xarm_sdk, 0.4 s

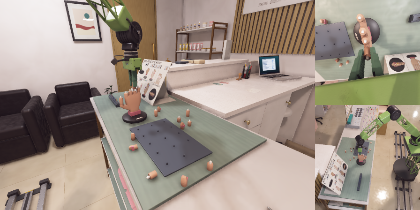R 901 262 184, 0 0 -100, 10 100 0, 17. Base. Camera 525 -340 362, 61 70 -37, 74 -67 -3
arm.set_servo_cartesian([900.8, 261.5, 183.6, 179.9, -0.1, 174.4])
arm.set_gripper_position(137)
base.move(0.0, 0.0, 0.0)

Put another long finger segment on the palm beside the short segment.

arm.set_servo_cartesian([900.9, 261.5, 173.2, 179.9, -0.1, 174.4])
arm.set_gripper_position(1)
base.move(-0.1, -0.2, 0.0)
